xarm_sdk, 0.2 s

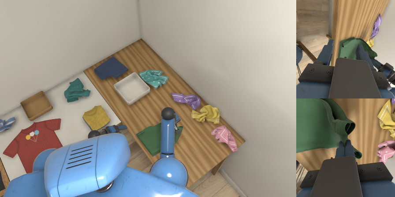R 536 -237 935, 15 -18 -97, 63 -74 23, 5. L 499 96 883, 50 -58 -64, 41 -49 77, 60. Base. Camera -149 -208 2378, 52 9 -85, 10 -99 -5
right.set_servo_cartesian([535.5, -237.3, 934.9, 166.7, 0.0, 40.1])
right.set_gripper_position(50)
left.set_servo_cartesian([498.6, 95.7, 882.6, 130.0, -0.1, 40.2])
left.set_gripper_position(546)
base.move(0.0, 0.0, 0.0)

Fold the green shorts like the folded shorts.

right.set_servo_cartesian([530.1, -231.2, 938.5, 165.1, -0.2, 40.2])
right.set_gripper_position(57)
left.set_servo_cartesian([498.6, 95.6, 882.6, 130.0, -0.1, 40.2])
